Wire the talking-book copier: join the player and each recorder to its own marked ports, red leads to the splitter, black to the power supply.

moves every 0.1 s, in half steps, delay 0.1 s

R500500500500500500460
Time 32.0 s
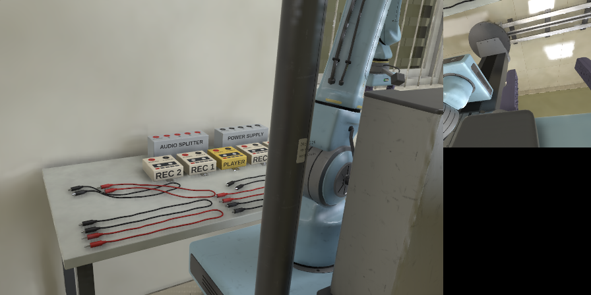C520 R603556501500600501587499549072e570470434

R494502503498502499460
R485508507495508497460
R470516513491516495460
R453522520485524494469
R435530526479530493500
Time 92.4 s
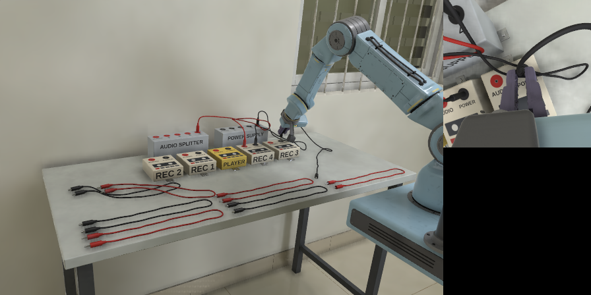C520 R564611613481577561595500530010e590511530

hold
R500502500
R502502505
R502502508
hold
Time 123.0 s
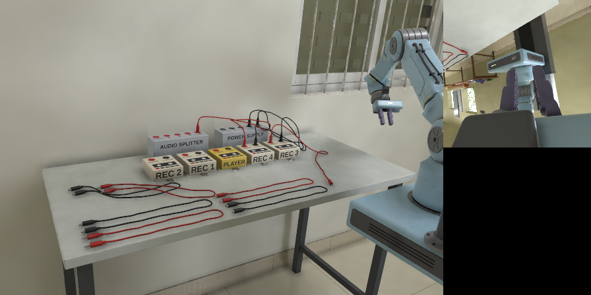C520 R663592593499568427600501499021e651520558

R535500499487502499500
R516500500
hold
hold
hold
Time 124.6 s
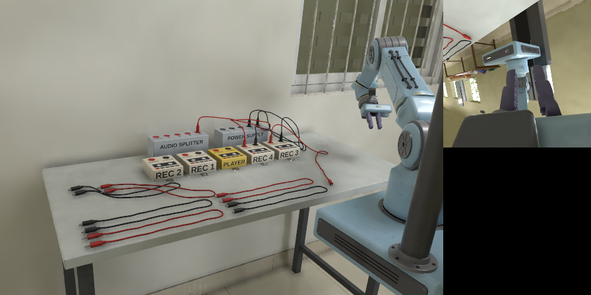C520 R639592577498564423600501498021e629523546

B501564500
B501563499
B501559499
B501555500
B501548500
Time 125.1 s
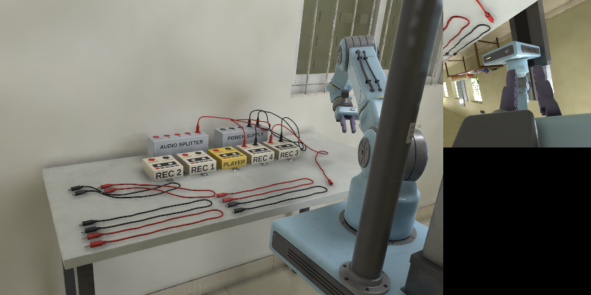C520 R610592560498564423600500498021e599523529

B501540500
B501531500
B500521500
B500510500
hold
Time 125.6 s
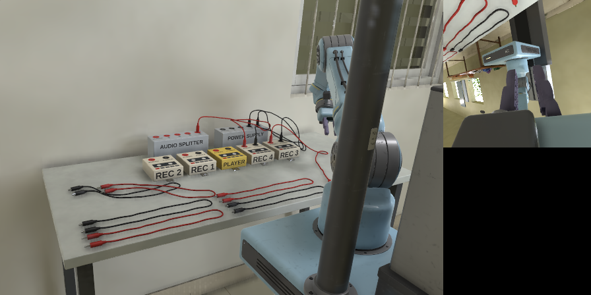C520 R594591552498564423600500498021e581523520

hold
hold
hold
R499514493
R500532484
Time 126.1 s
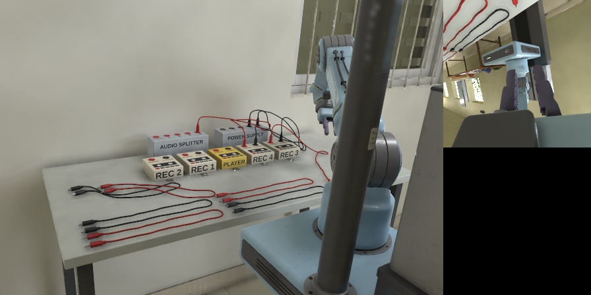C520 R594592552498564423600500498021e581523520

R500556475
R500576466501502498500
R501592457
R500598454
R500590459502502501500
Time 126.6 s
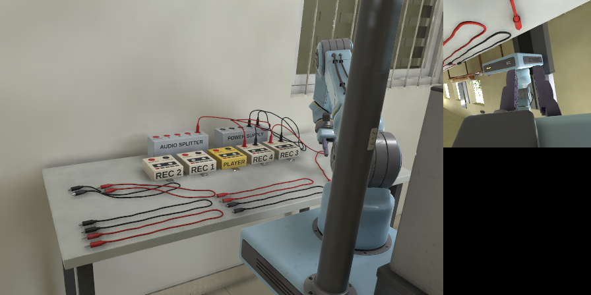C520 R594614542498564423600500497021e580527522

R499578468
R500558479
R500540488501500498500
R501522494
R501512498
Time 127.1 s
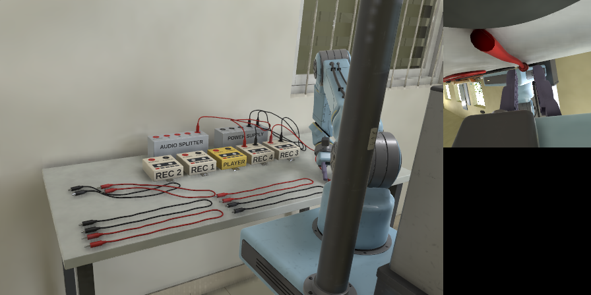C520 R594628536497564423600500496021e581534524

hold
hold
hold
R500500500500500500480
hold
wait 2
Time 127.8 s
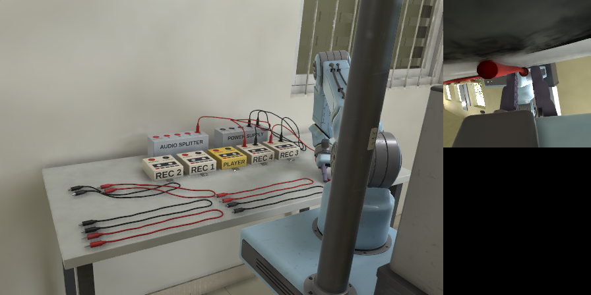C520 R594629536497564423600500496013e581534524

hold
hold
R500496500
R498488499
R495474502502500501500
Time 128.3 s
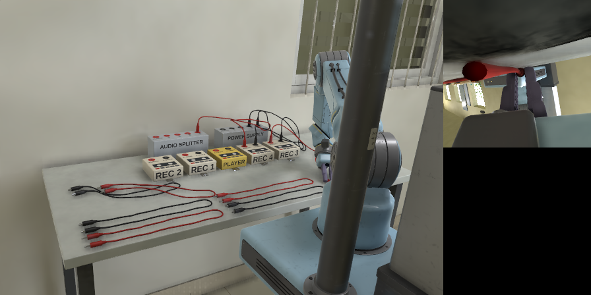C520 R594628536497564423600500496010e581533524

R485456506504498500500
R473434512512498500500
R458420518519496499500
R444414524527494501500
R429416530534492500500
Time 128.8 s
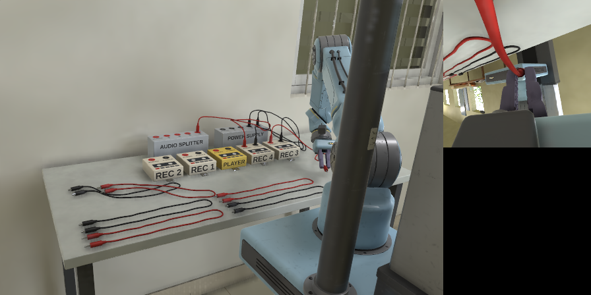C520 R587612539499573431600500499010e575516516

R417420534538492502500
R408424539540492502500
R405436539538492502500
R402446542538492502500
R394462544539490503500
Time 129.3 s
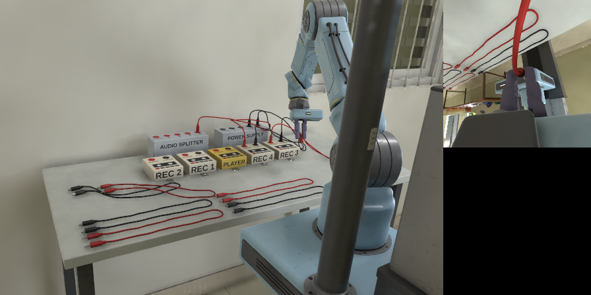C520 R566594548502590457600500506010e565500504

R388478546541492504500
R384490548540492506500
R382496549540492506500
R380500548540492506500
R379502550539492508500
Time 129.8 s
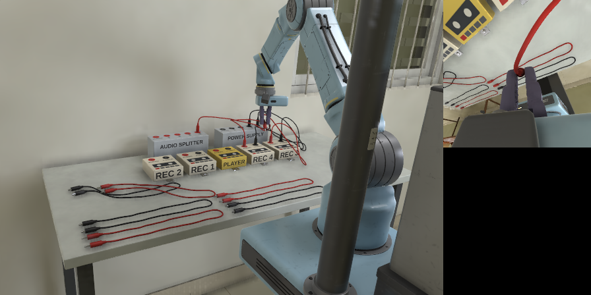C520 R532587563500600497599500515010e549496495

R379502550539492508500
R379502550539492508500
R380500548539492508500
R382502549538492510500
R379502550540490510500
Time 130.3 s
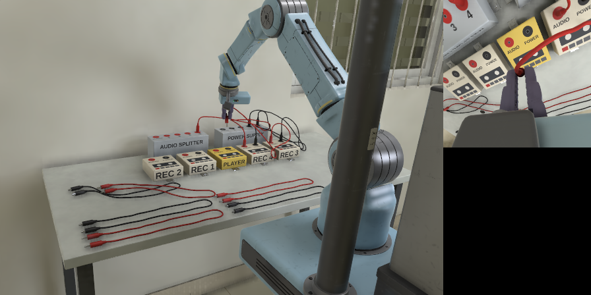C520 R503587575494596528598500522010e536501494

R384506550540492510500
R399514547535492510500
R420528543527494508500
R445538534522496505500
R469544524514498503500
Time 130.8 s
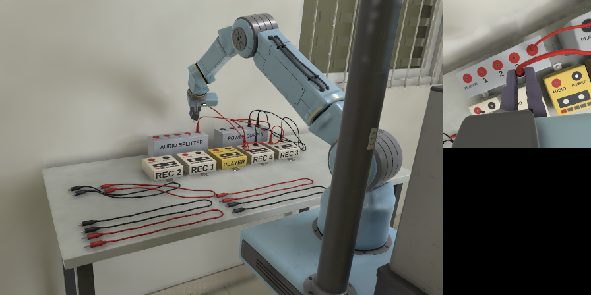C520 R472590588482580557596501529010e517517494

R490536515506498501500
R500526509
R502514501
R503506499
hold
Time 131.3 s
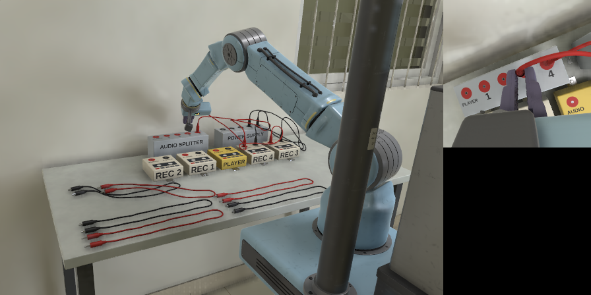C520 R470597591480577561595500531010e515521495

hold
hold
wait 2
R500504500502500501500
R500508500
R499512502
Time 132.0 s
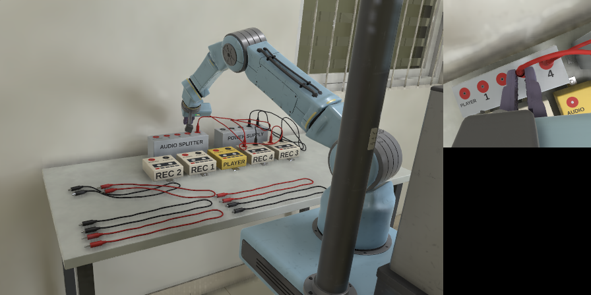C520 R470598591480576561595500531010e515521495

R501512503
R502512501
R501510498
R500510500
R500510500
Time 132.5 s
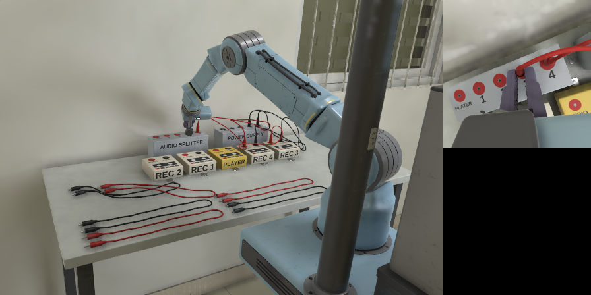C520 R470601591480576561595500531010e514523496

R500512500
R500516500
R500518500
R500520500
R500520500
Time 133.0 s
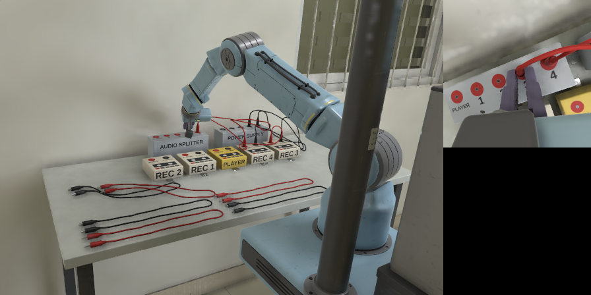C520 R470603591480576562595500531010e514524496

R500524500
R500528500
R500532500
R500536500
R500536500
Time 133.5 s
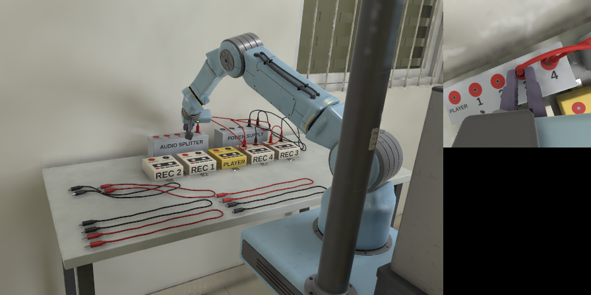C520 R470604591480575563595500531011e513525496

R499502502498500499500
hold
hold
hold
hold
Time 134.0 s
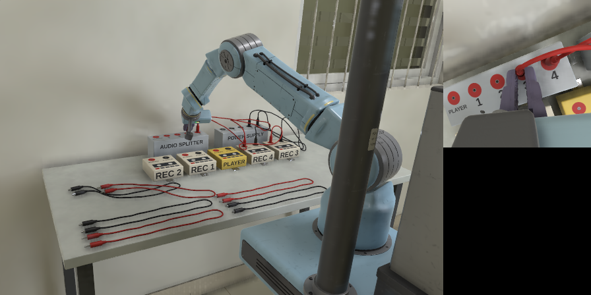C520 R470604591480576562595500531010e513525496

hold
R502502501498500499510
hold
hold
hold
hold
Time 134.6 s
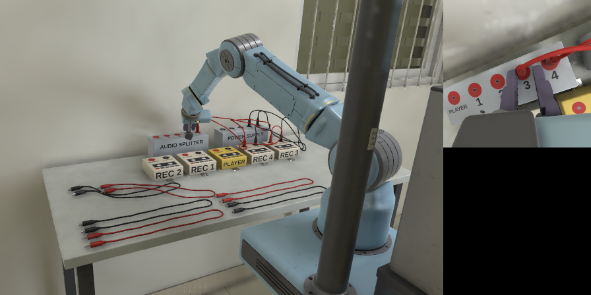C520 R470604591480576562595500531021e513525496

R502498496
R503490490
R505474482498502499500
R508460473494506499500
R513452464488512498500
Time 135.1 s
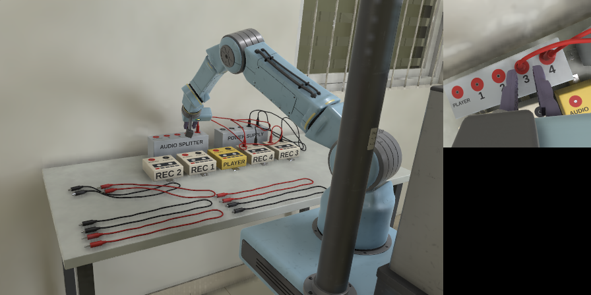C520 R471600588481577561595500530021e513522495

R519448458482518495500
R528456449472524494500
R534468441464528494500
R545482435462532495500
R547494430461534497500
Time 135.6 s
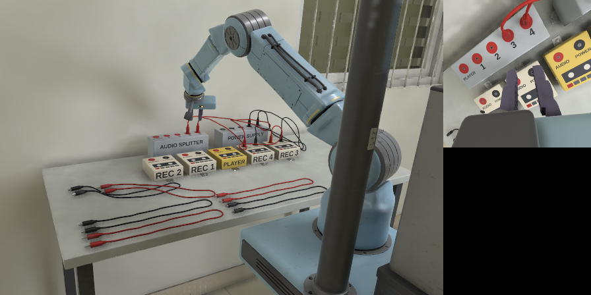C520 R478589575495590544600501510021e515511487

R549502427457536499500
R550502425458536502500
R550502425459534505500
R549502424458536506500
R547502427460534510500
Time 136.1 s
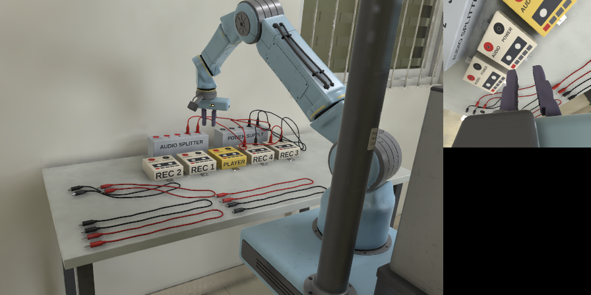C520 R491590555501600508597501477021e521503485

R545504427461534513500
R545508427462536516500
R544514428461536517500
R543516430463534521500
R540522431464534524500
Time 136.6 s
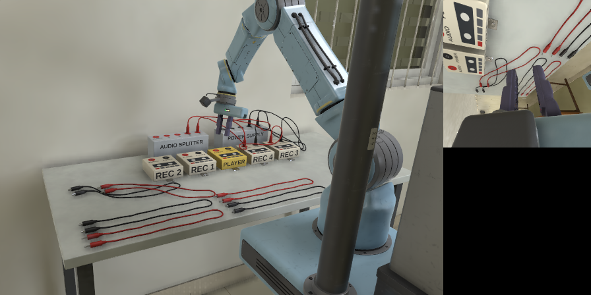C520 R502592535484596476585500447021e533495486

R539524433468536526500
R540524435469536527500
R539524437470534529500
R538524439472532530500
R533520448476530528500
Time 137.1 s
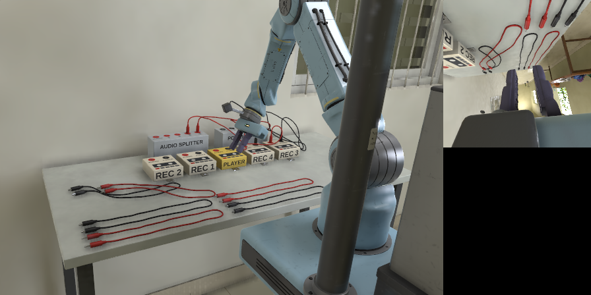C520 R514599516448576461561501421021e551492492

R526516457483524523500
R519512469489518517500
R513506480492512510500
hold
R502502496499500502500
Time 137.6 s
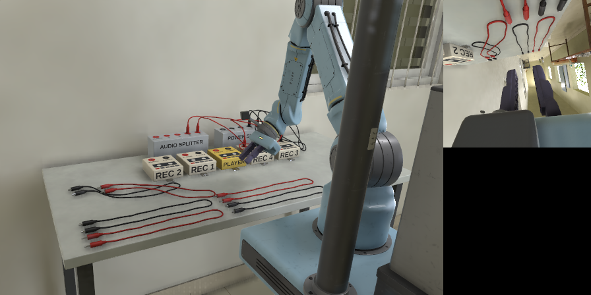C520 R518601509433564463548500412021e558494496

hold
hold
R494514494
R488532484
R477556471
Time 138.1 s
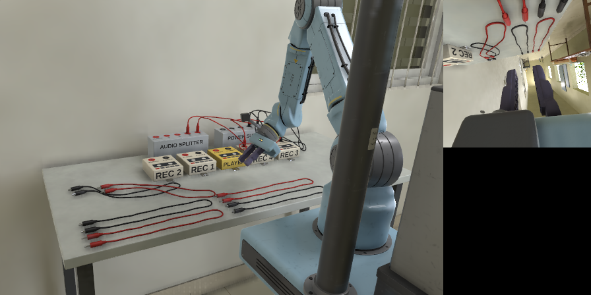C520 R518604508433564463549500413021e558494497

R470576463
R467584464499502497500
R470580468
R480562478
R488544489
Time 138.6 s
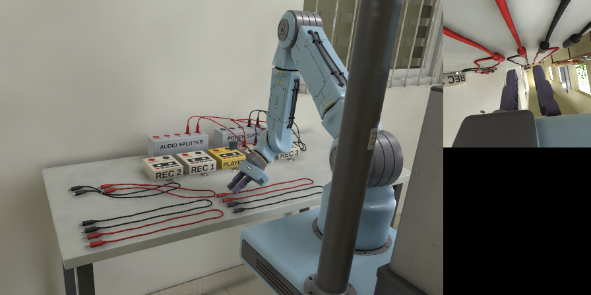C520 R510624499433564463548499412021e551508507

R495526497
R498514499
hold
hold
R500500500500500500480
hold
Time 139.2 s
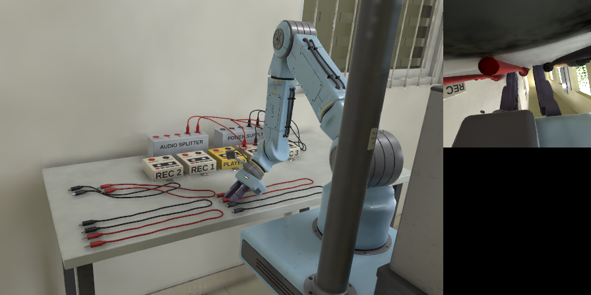C520 R509629498433564463548499412021e549515511

hold
hold
hold
hold
hold
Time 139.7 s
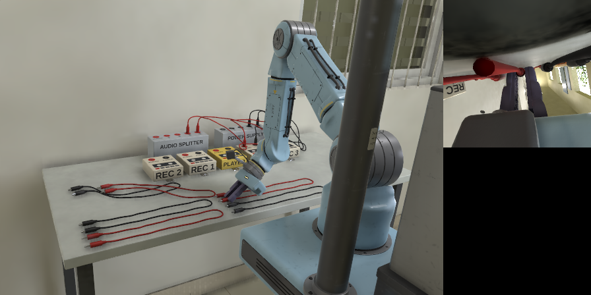C520 R509629498433564463548499412011e549515511

R499492502
R499484502
R499468506502496496500
R499454513506492494500
R498442524508488489500
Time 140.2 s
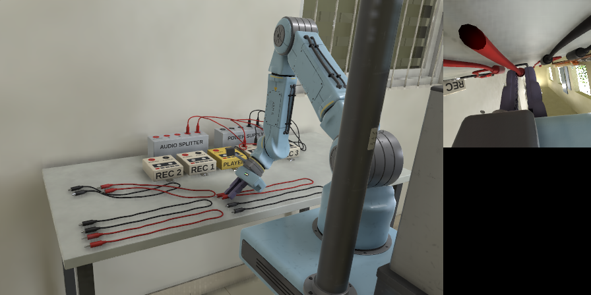C520 R509625499434565462549499413010e549511509

R496436532512480482500
R495436543518472476500
R496438553524468472500
R497444560527466471500
R494448565529466472500
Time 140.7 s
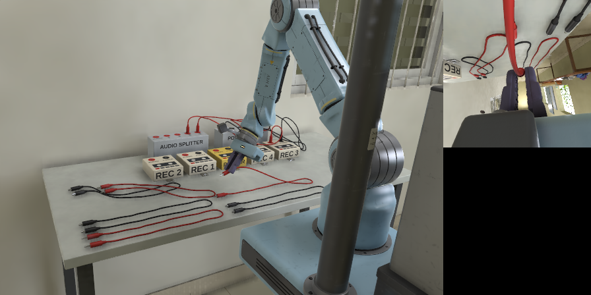C520 R508608509455581461566500425010e542495492

R492452569531466473500
R493454571533466477500
R493454576535464478500
R492458578536464481500
R489466578536464483500
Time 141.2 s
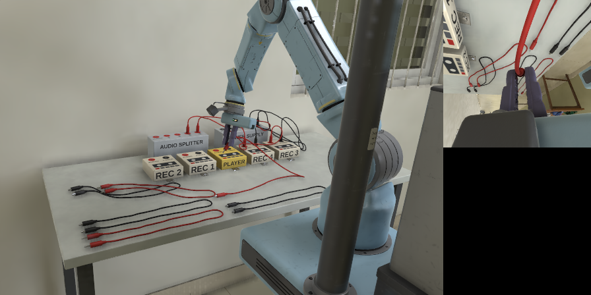C520 R506593529489598481588501453010e533491480

R488474580537466486500
R487486586538466489500
R485496590540464490500
R484500592541464493500
R482502591541466495500
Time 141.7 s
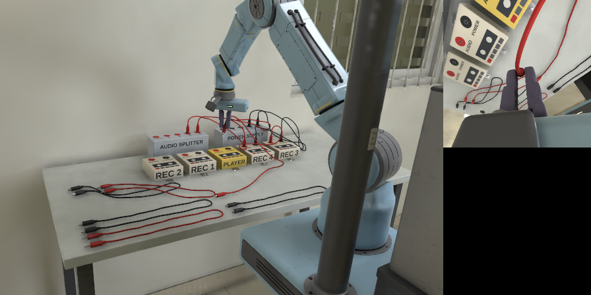C520 R504588550502599511598501480010e528494480

R484508587541466500500
R484516580540464502500
R487532566539466503500
R486548550538468505500
R491562534533472507500
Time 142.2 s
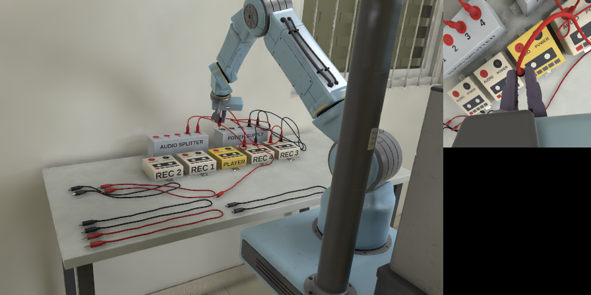C520 R499592573492587549599500515010e526500486

R494568519524478506500
R499564511516486504500
R499554506510492503500
R499534502
R500520500
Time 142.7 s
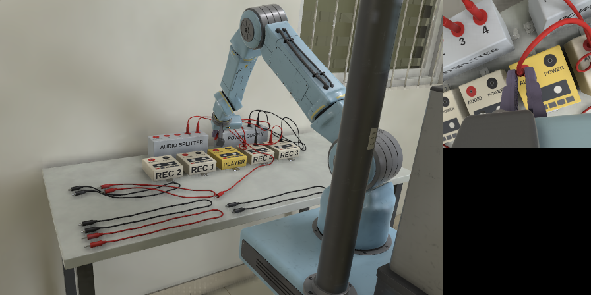C520 R498606577481577561595500530010e525507493

hold
hold
hold
hold
R503506499501498498500
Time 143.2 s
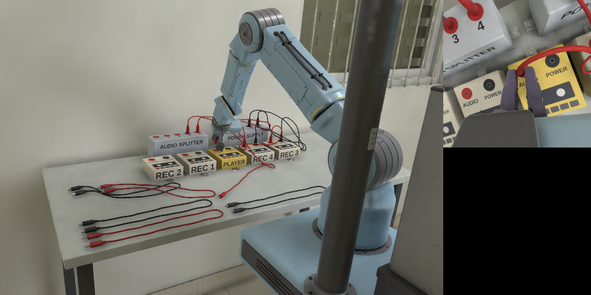C520 R497609577480576561595500530010e525509494

R503510499
R503512499499500497500
R501510498
R500510500501500498500
R502510501
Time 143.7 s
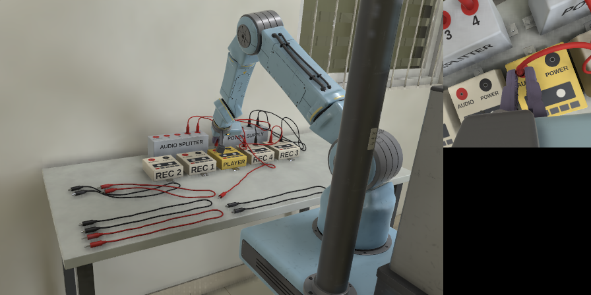C520 R498611577481577561595499531010e524510494

R500512500
R500512500
R501514498
R501512498
R501512498
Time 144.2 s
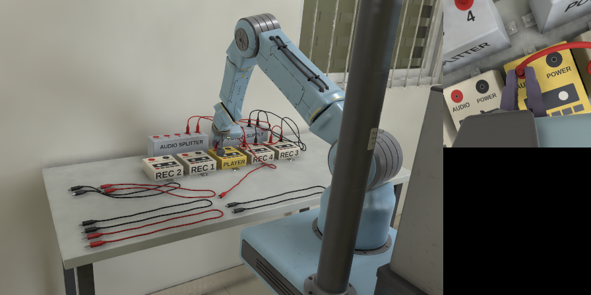C520 R498614577481576562595498531010e522512495

R501514498
R501518498
R501520498
R501522498
R501522498
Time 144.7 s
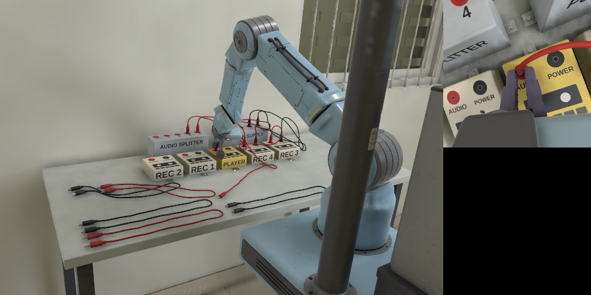C520 R498615577481576563595498531010e521514495

R501526498
R501532498
R500502500498500499500
hold
hold
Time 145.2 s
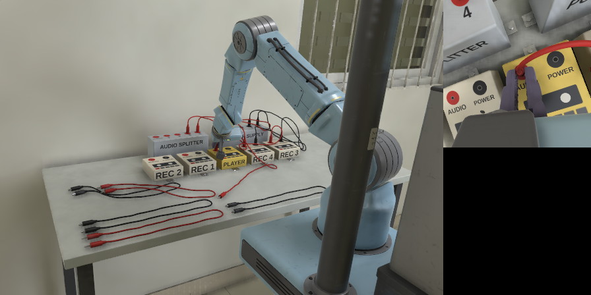C520 R498615577481575563595498531010e521514495

hold
hold
hold
R501502498496502500510
hold
R503502499498500499500
